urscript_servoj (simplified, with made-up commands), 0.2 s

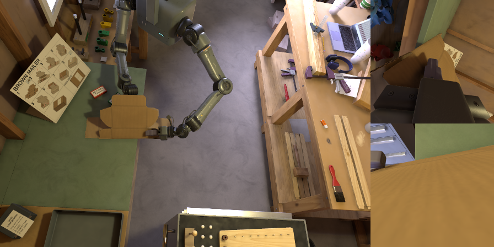R joints 35 -13 -46 73 -18 -63 32, 571 220 881, 52 42 -74, 63 -77 0, 65. L joints 17 63 -28 85 -32 34 144, 567 341 911, 56 -78 -28, 31 -11 95, 0. Torso joints 389. Base. Camera 1013 680 2238, -43 -14 -89, -57 81 15
right: servoj([0.6091, -0.2243, -0.8079, 1.2657, -0.3203, -1.0911, 0.5595])
right: rq_move(78)
left: servoj([0.2940, 1.0959, -0.4847, 1.4909, -0.5571, 0.5916, 2.5139])
left: rq_move(255)
set_torso([0.389])
set_base([0.000, 0.000, 0.0000])

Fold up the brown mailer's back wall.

right: servoj([0.6080, -0.2230, -0.8179, 1.2439, -0.3142, -1.0863, 0.5591])
left: servoj([0.2869, 1.0965, -0.4858, 1.4901, -0.5598, 0.6029, 2.5119])
set_base([0.000, 0.000, 0.0001])
